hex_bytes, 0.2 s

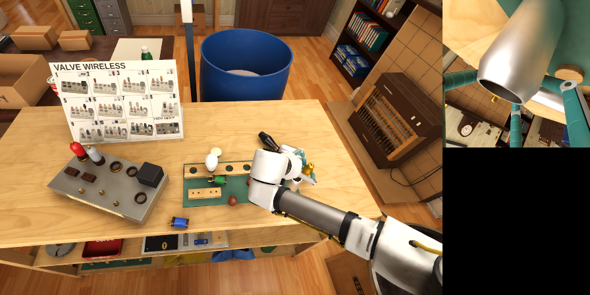R 323 622 393, 64 65 40, -56 5 82, 24, tips 0 -40 199, 7 4 198, -7 3 199. Base. Camera 674, 4 80 60, 100 -4 0

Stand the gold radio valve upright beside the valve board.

8008008007FE8167FFC62800793801887855806766861802800800800
